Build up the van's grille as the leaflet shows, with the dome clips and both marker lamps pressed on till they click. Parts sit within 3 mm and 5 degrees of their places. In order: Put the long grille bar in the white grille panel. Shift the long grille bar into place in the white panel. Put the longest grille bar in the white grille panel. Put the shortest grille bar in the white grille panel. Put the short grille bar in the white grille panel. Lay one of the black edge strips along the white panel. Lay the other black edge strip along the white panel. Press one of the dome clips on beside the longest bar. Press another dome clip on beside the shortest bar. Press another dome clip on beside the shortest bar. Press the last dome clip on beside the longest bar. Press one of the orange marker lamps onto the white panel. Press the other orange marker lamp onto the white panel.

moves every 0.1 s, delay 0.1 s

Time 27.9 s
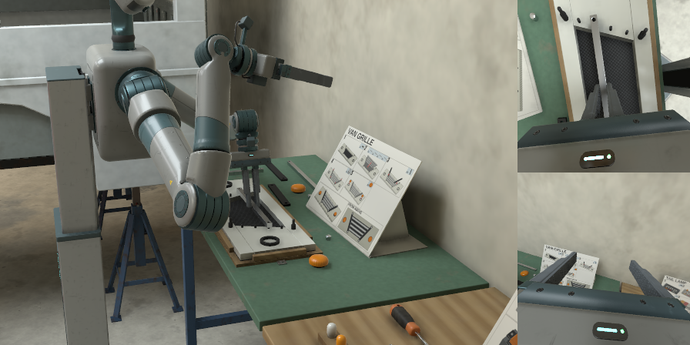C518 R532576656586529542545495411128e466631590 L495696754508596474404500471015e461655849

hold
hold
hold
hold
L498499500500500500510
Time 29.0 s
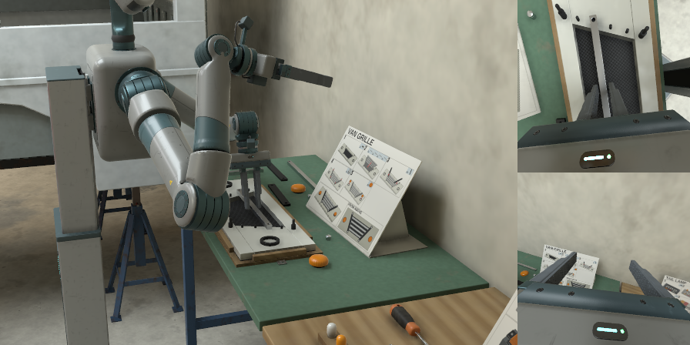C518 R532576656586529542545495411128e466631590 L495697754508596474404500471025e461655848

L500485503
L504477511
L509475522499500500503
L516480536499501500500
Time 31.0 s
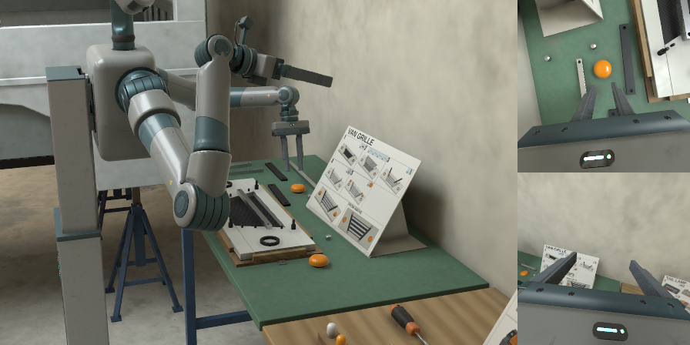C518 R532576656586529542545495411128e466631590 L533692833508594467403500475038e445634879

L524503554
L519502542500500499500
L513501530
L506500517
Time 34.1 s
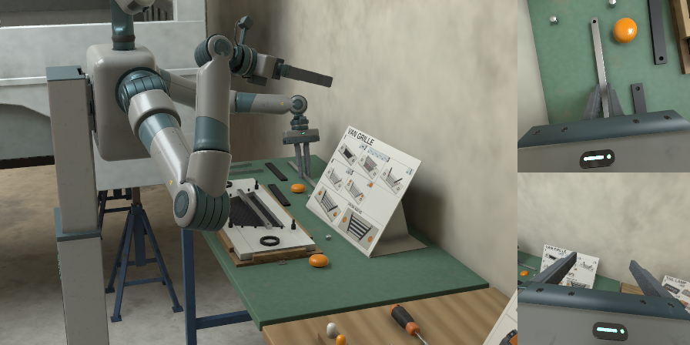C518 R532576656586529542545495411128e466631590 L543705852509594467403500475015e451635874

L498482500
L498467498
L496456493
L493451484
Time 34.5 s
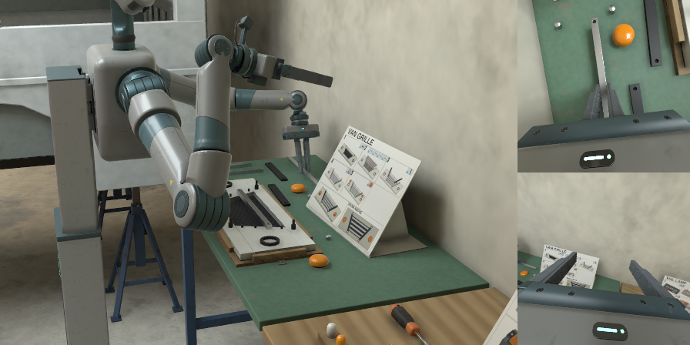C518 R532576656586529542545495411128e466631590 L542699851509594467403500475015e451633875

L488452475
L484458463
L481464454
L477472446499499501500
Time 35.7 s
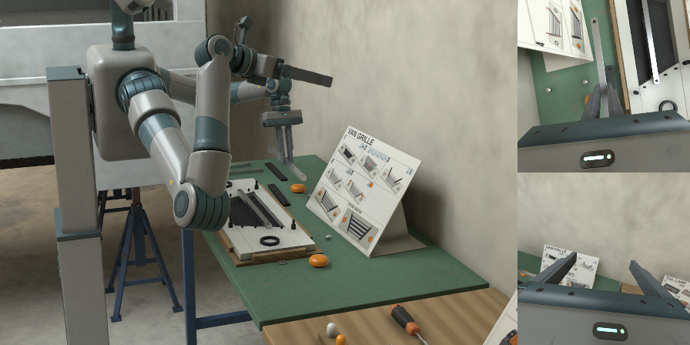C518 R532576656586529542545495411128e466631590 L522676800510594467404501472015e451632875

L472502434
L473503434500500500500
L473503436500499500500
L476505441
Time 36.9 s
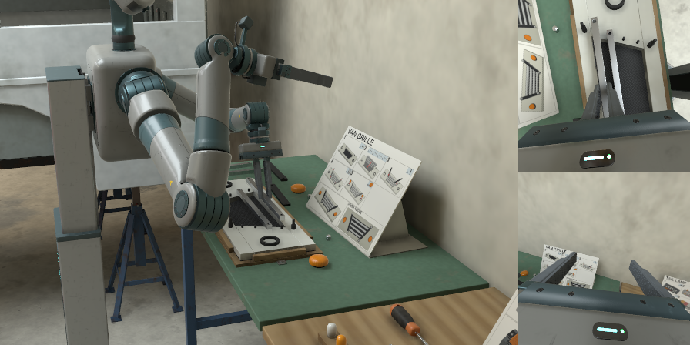C518 R532576656586529542545495411128e466631590 L504690754510594468404500472015e464649851

L498507501
hold
hold
hold
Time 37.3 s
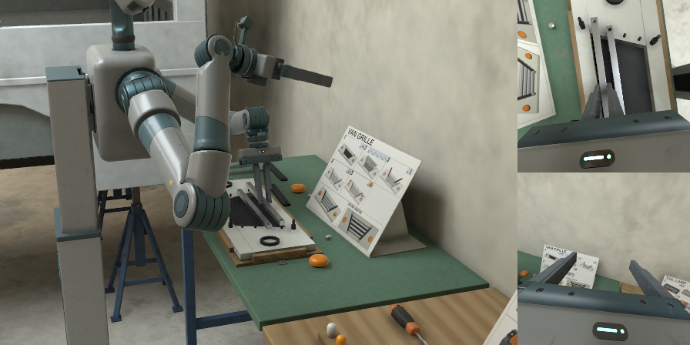C518 R532576656586529542545495411128e466631590 L504693754510594467404500472015e463651851

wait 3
L499499501
hold
hold
L499500501500499500500
L499502501
L499503501499499500500
L499504501
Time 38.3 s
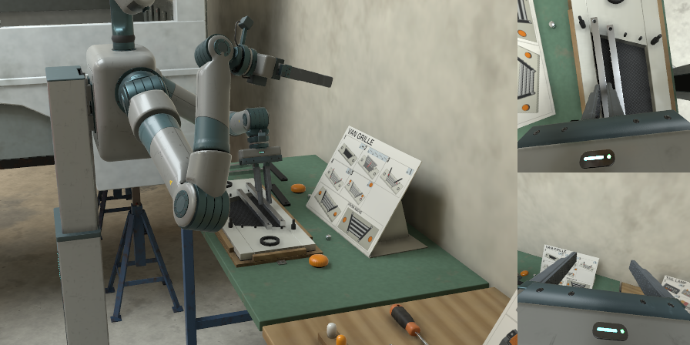C518 R532576656586529542545495411128e466631590 L504694754510594468404500471015e463651851

L499504501
L499505501
L499505501
L499505501
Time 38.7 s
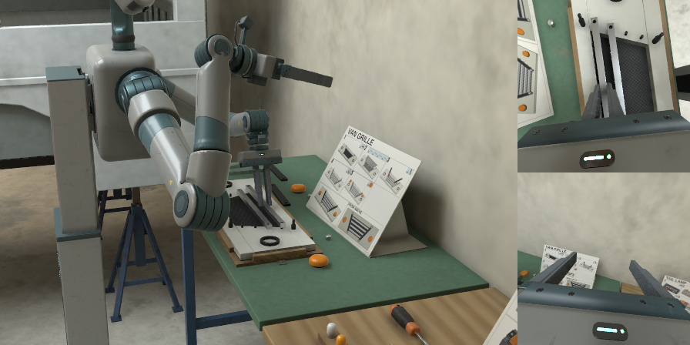C518 R532576656586529542545495411128e466631590 L504696754510594467404500471015e461652851

L499504501
hold
hold
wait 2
L499500500500500500510
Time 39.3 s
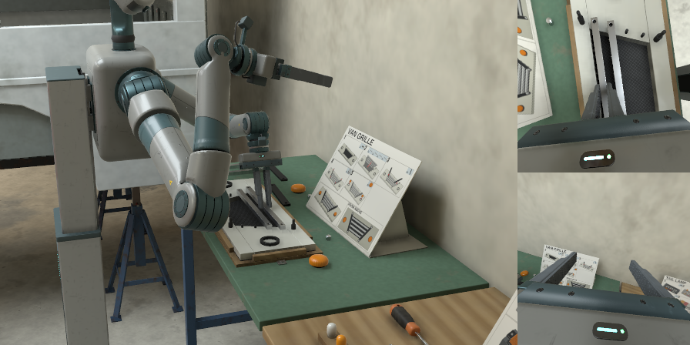C518 R532576656586529542545495411128e466631590 L504697754510594467404500471015e461653851

hold
hold
hold
hold
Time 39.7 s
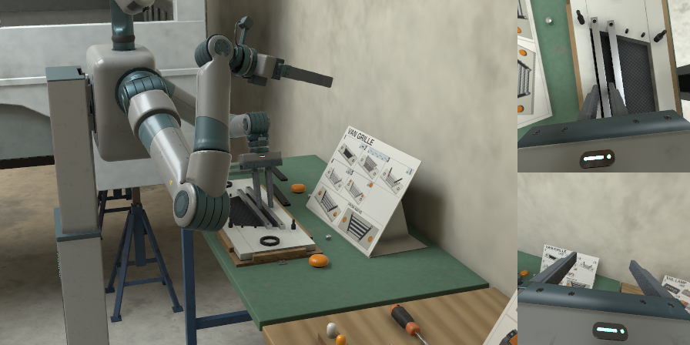C518 R532576656586529542545495411128e466631590 L504697754510594467404500471025e461653851

hold
L498491501
L498483503500499500500
L496472510500496499500
L493467519500492500503
L489470533500488500500
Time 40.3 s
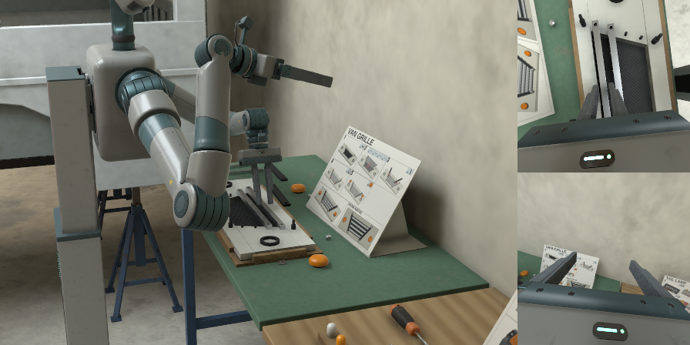C518 R532576656586529542545495411128e466631590 L504693755511594467405500469025e462651852

L486477545500484500500
L483485554500481500500
L481489559501478500500
L480493559501477501500
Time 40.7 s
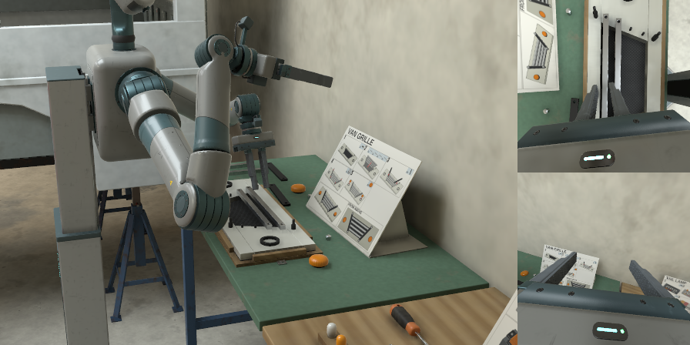C518 R532576656586529542545495411128e466631590 L501685766515594469410500457028e455647862

L481495559501477501503
L483496558501477501500
L484498557501477501500
L485498557501477500500
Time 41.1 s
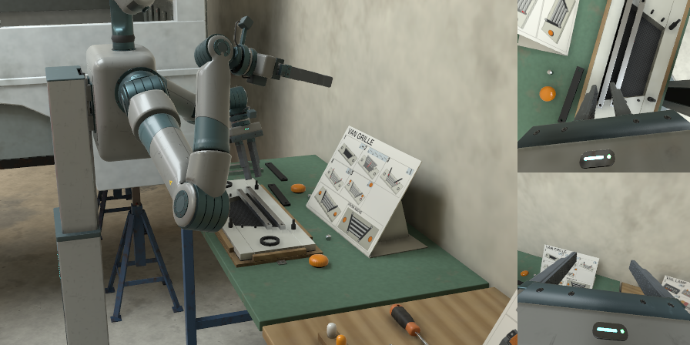C518 R532576656586529542545495411128e466631590 L495682788523594475427500432031e441645876

L487499557500476500503
L488499557500476500500
L488500557500476501500
L488500558501477501500
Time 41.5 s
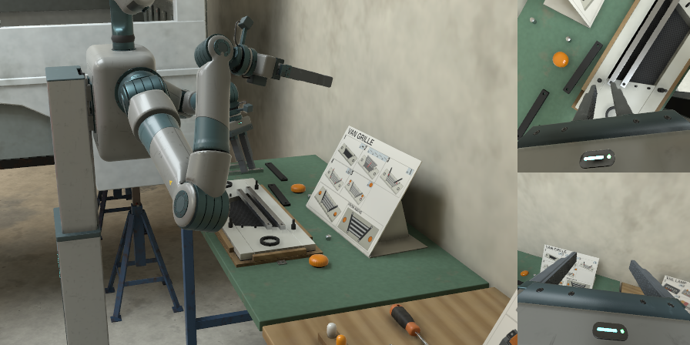C518 R532576656586529542545495411128e466631590 L491682807528594483448500415034e425641886

L486501558501477501500
L484502558501477500500
L481502558501476500504
L477503557501476501500
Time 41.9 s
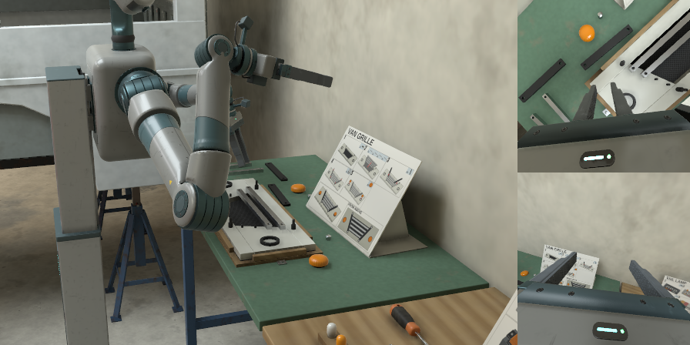C518 R532576656586529542545495411128e466631590 L487683826531595491473500404034e409635893

L474504557500476501500
L472506557500476500500
L471509558500477500500
L473513556501479500500
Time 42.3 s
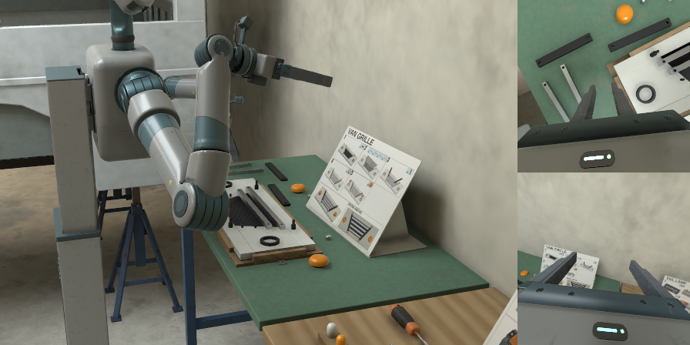C518 R532576656586529542545495411128e466631590 L479684845531595500500500400038e392625898

L477518551501481501500
L484519538501485501500
L491518524500490500500
L495512512
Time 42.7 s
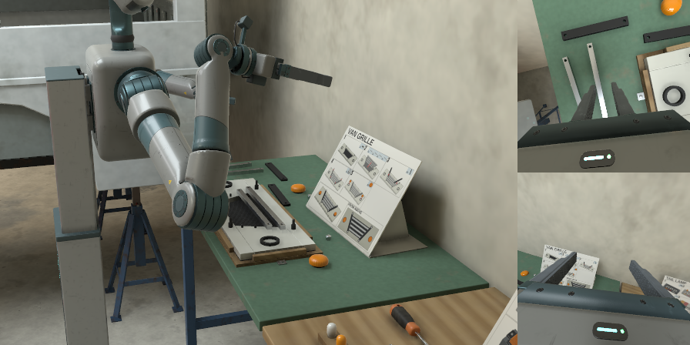C518 R532576656586529542545495411128e466631590 L471690862530595507523500403038e379616900

L497506504500498500500
L498502501
L499500500
hold
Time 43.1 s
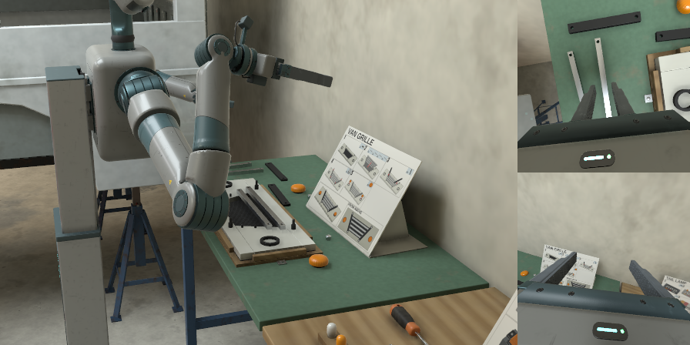C518 R532576656586529542545495411128e466631590 L471693865530595508527500404038e377615900

hold
hold
hold
L499499499
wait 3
L503505500e505503500
L505511500
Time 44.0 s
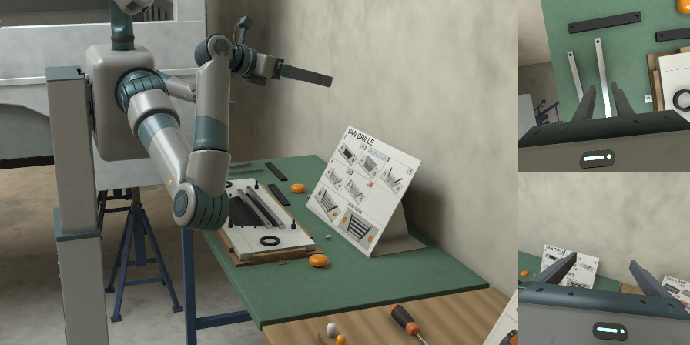C518 R532576656586529542545495411128e466631590 L471693865529595509527500404038e377615900

L505522500500499499500
L503529500
L500529500
L500521501
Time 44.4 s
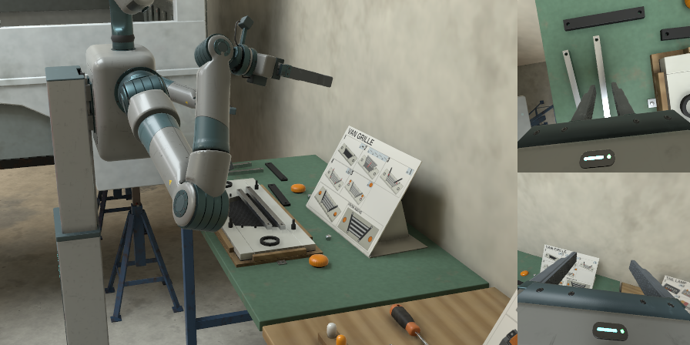C518 R532576656586529542545495411128e466631590 L472701865530595509528500404038e379619900

L499512500
hold
hold
L499500500500500500469
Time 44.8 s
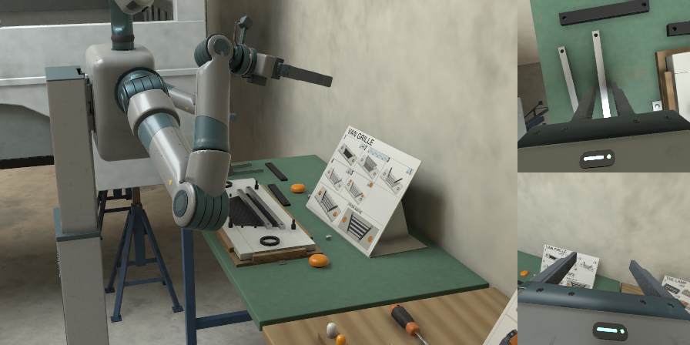C518 R532576656586529542545495411128e466631590 L472705865530595509528500404038e379621899

hold
hold
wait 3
L499492499
L499484498500501500500
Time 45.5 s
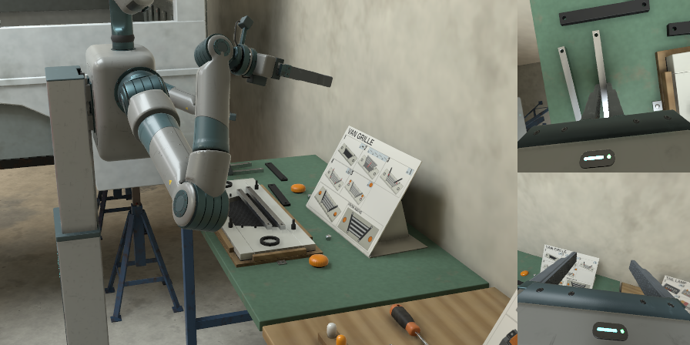C518 R532576656586529542545495411128e466631590 L472705865530595509528500404015e379621899

L500471493500504500500
L501462485500509500500
L503461472500513500500
L505465460500517500500
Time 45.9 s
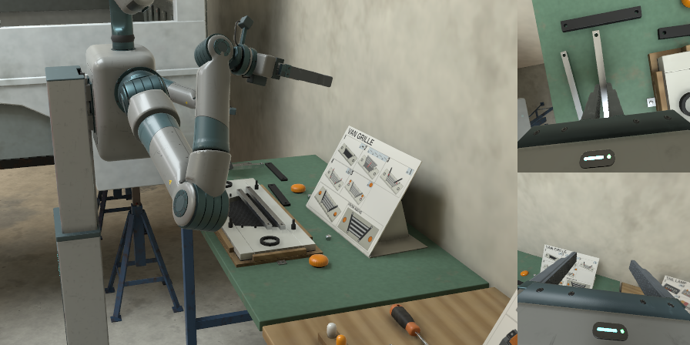C518 R532576656586529542545495411128e466631590 L473698863530595507524500403015e379619900

L510474452500520500500
L516480449500522500500
L521485449500523500500e544527493
L523489448500523500500
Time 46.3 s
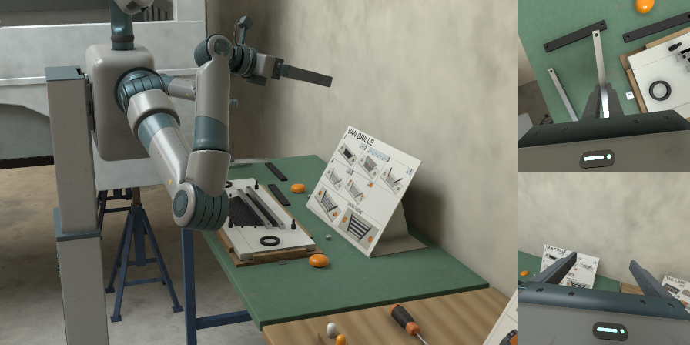C518 R532576656586529542545495411128e466631590 L476688849531595501503500400015e387623899

L522492446500524500500
L520495444499524500500
L517496442499524500500
L515497441499523500500
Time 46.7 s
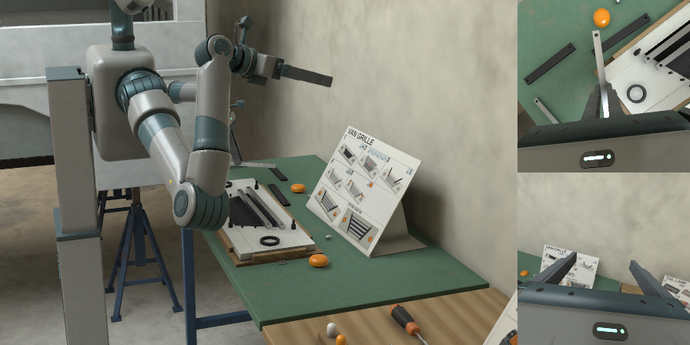C518 R532576656586529542545495411128e466631590 L483685831530595493476500403015e403632895

L511498438500523500500
L508499437500523500500
L505499435500524499500e553519471
L502499434499524499500
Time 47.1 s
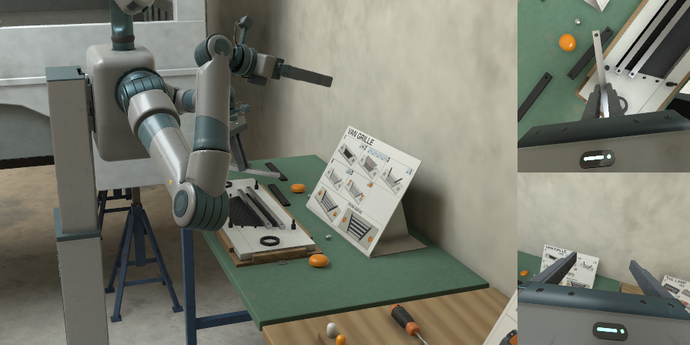C518 R532576656586529542545495411128e466631590 L488684811527595485451500413015e421641887

L498499433499524500500
L495500432499524500500
L491500432500523500500
L487501432500523500500
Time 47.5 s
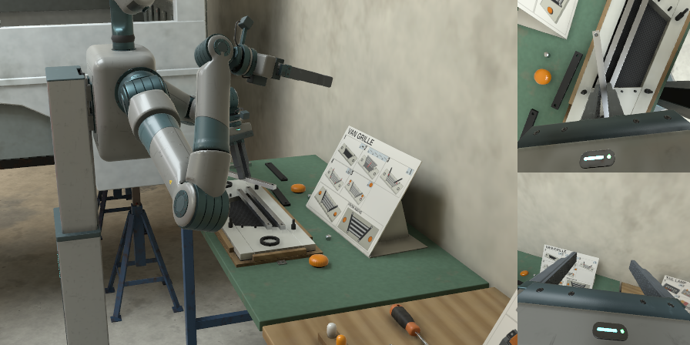C518 R532576656586529542545495411128e466631590 L488685789522595478429500430015e438647876

L484501435500522500500
L481501440499521500500
L479502447499518500500
L479504453499516500500
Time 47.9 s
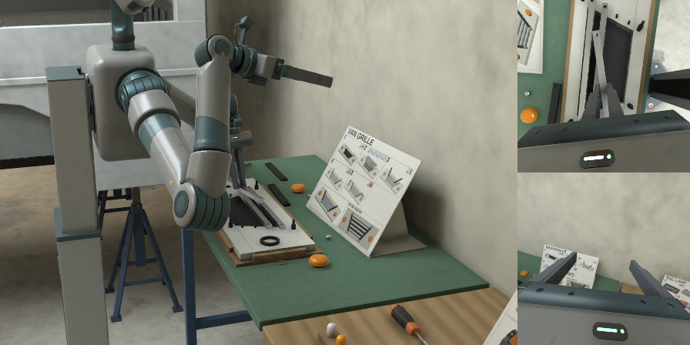C518 R532576656586529542545495411128e466631590 L484685769516595474415500448015e453652861

L484509459499515500500
L490515466500513500500
L495518478500509500500
L497518489
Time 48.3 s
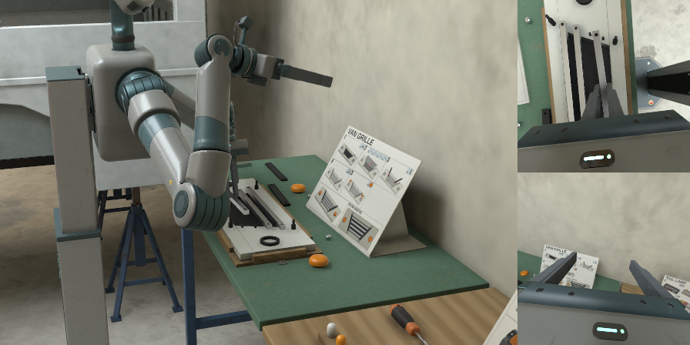C518 R532576656586529542545495411128e466631590 L478688752510595471406500467015e459656849

L498512497
hold
L499501501
hold
